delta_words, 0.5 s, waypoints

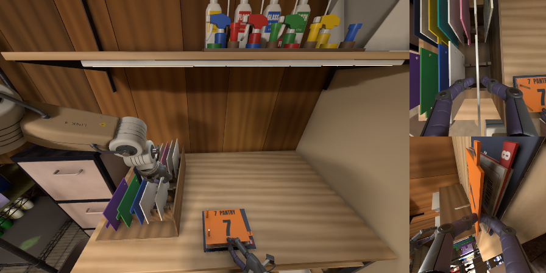R 97 636 232, -52 33 79, 2 92 -38, 0, tips 0 -6 145, 0 8 146. L -183 457 380, -3 93 37, 100 1 4, 12, tips 0 14 146, 0 -14 147. Base. Head -2 32. Camera 1503, 0 53 85, 100 0 0

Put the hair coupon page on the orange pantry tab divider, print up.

R right 0 tipnear 4t500524485i500462473 L right 0 open 1t500501500i500500500 B500500500 E501500
